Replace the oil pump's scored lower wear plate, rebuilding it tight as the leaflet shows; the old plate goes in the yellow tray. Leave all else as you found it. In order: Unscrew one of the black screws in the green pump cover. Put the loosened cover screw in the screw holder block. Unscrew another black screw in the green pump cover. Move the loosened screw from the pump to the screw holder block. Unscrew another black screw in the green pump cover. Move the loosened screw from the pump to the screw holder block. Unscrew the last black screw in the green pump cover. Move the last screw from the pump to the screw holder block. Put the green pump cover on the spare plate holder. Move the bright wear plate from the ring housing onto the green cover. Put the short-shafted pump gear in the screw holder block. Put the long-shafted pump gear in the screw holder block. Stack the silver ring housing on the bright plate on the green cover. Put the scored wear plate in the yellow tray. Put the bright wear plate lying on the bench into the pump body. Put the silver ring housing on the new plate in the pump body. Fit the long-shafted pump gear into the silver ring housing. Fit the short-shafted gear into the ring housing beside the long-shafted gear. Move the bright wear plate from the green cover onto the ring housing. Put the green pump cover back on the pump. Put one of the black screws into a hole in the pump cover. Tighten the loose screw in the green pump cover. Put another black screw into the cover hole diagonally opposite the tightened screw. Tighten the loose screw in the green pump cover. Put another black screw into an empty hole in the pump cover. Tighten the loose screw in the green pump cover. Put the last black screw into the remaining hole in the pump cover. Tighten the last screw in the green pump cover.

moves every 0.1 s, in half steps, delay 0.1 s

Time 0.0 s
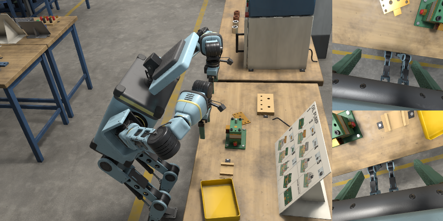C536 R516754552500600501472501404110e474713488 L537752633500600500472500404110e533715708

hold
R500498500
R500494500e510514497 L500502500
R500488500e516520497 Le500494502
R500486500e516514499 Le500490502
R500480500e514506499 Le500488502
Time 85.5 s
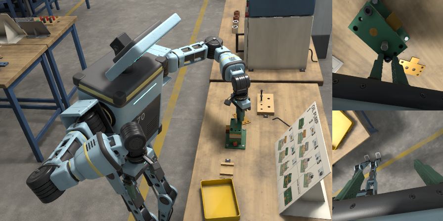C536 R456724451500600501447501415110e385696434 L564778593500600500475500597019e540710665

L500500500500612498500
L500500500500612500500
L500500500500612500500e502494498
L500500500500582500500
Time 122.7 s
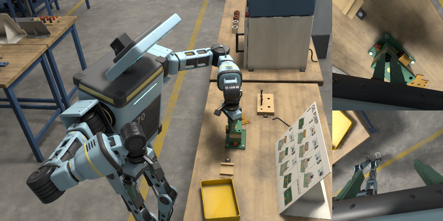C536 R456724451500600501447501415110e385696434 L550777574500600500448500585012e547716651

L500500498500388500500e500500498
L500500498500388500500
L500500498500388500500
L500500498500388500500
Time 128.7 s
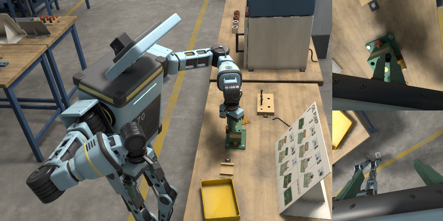C536 R456724451500600501447501415110e385696434 L550777574500600500428501569012e547716651

L500500498500388500500
L500500498500388500500
L500500498500388500500
L500500498500388500500e500502500
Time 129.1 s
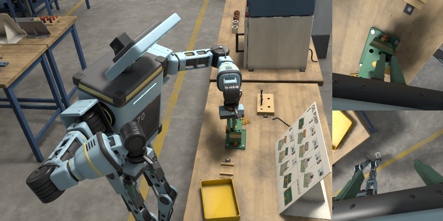C536 R456724451500600501447501415110e385695435 L550777574501600500402501480012e546717651

L502500498500388500500
L502500498500388500500
L502500498498388500500
L502500498498388500500e500502502
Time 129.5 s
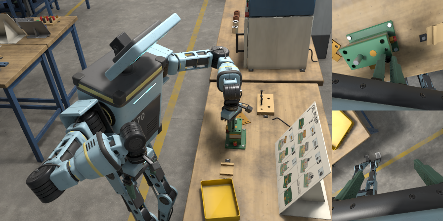C536 R456724451500600501447501415110e385695435 L550777574500600500450500413012e546719651

L502500498500386500500
L502500498500386500500
L502500498500388500500
L502500498500388498500
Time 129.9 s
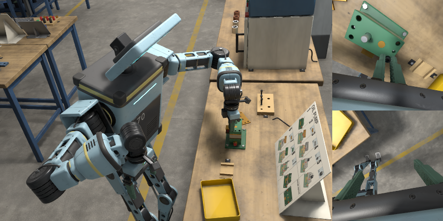C536 R456724451500600501447501415110e385696434 L550777574500600500533500406012e546720651

L502500500500388498500e498502500
L502500500500390500500
L502500500500426500500
L502500500500470500500
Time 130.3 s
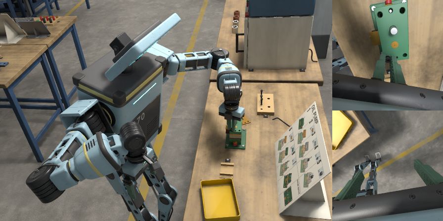C536 R456724451500600501447501415110e384695435 L550777574500600500588500452012e546721651

hold
hold
L502500500500514498510
L502500500500530498507
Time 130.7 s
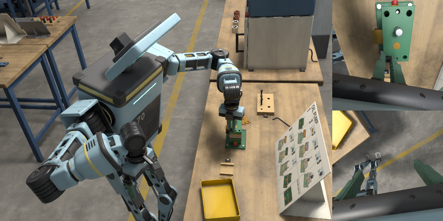C536 R456724451500600501447501415110e385695435 L550777574500600500589500454014e546721651

L500500500500564500500
L498500500500596500500e502490500
L498500500500610500500
L500500500500612500500
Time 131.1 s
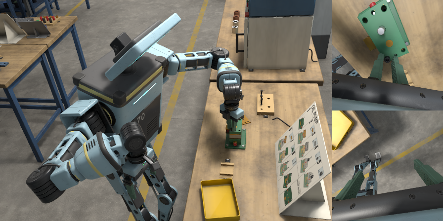C536 R456724451500600501447501415110e385695435 L550777574501600500542500409019e546719651

L500500500500612500500
L500500500500612500500
L500500500500612500500e502488500
L500500500500614500500
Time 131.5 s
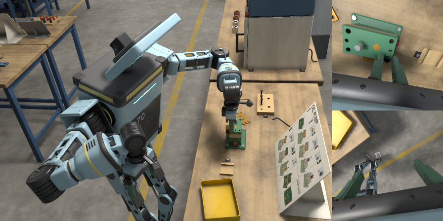C536 R456724451500600501447501415110e385695435 L550777574500600500459500409019e546718651

L502498500500614500500
L500500502500612500500
L500500500500612500500e502492498
L500500500500612500500
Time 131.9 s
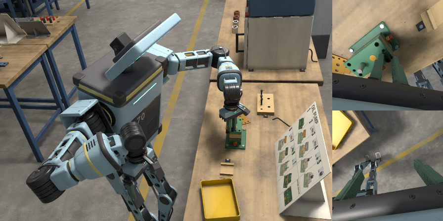C536 R456724451500600501447501415110e385695435 L550777574500600500408500461019e546718651

L500500500500612498500
L500500500500612500500
L500500500500612500500e502490498
L500500500500612500500
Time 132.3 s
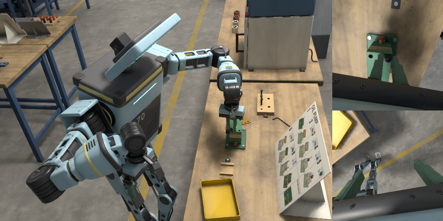C536 R456724451500600501447501415110e385696435 L550777574500600500415500553019e547716651

L500500500500612500500
L500500500500612500500
L500500500500614500500e502492500
L500500500500614500500
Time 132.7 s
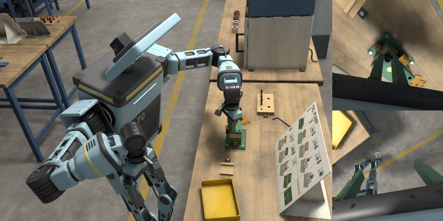C536 R456724451500600501447501415110e385696434 L550777574500600500485500599019e547715650

L500500500500612500500
L500500500498612500500
L500500500498606500500e500492502
L500500502500570500500
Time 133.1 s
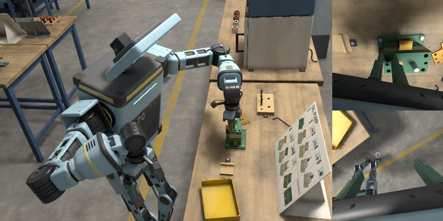C536 R456724451500600501447501415110e385696434 L550777574500600500563500577019e547714650

hold
L500500500500504500500
hold
L500500500500498500481
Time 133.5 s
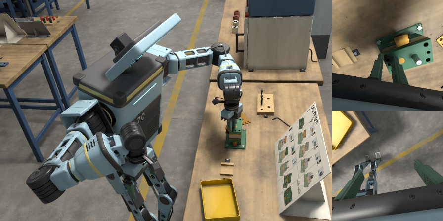C536 R456724451500600501447501415110e385696434 L550777574500600500572500569019e547713650

L500500500500488500500
L500500500500474500500
L500500500500442500500
L500500500500408500500
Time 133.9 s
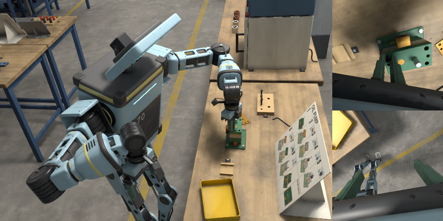C536 R456724451500600501447501415110e385696434 L550777574500600500560500580012e547713650

L500500500500392500500
L500500500500388500500e500500500
L500500500500388500500
L500500500500388500500
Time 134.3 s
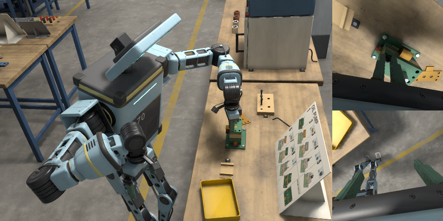C536 R456724451500600501447501415110e385696434 L550777574500600500473500596012e547715651

L500500500502386500500
L500500498502386500500
L500500498500388500500e500500500
L500500498498388500500
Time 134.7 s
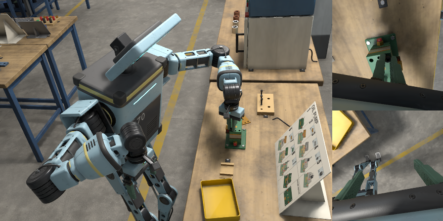C536 R456724451500600501447501415110e385696434 L550777574501600500410500543012e547716651

L500500498500388500500
L500500498500388500500
L502500498500388500500e500502498
L502500498500388500500
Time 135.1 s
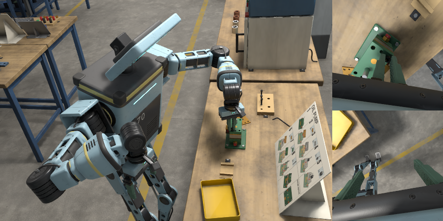C536 R456724451500600501447501415110e385696434 L550777574500600501408500460012e547717650

L502500498500388500500
L502500498498388500500
L502500498500386498500
L502500498500386498500e500500500
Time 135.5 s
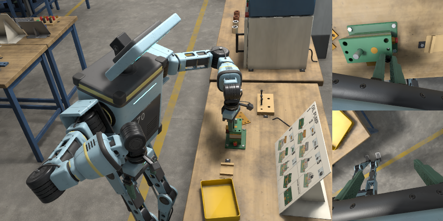C536 R456724451500600501447501415110e385696435 L550777574500600500460500408012e546718651

L502500498500388500500
L502500498500388500500
L502500500500388498500
L502500500500388498500
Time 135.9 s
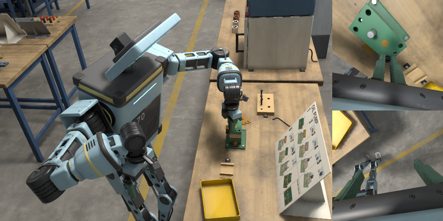C536 R456724451500600501447501415110e385696435 L550777574500600501543500410012e546719650

L502500500500390500500e500502502
L502500500500426500500
L502500500500472498500
L502500500500494498500
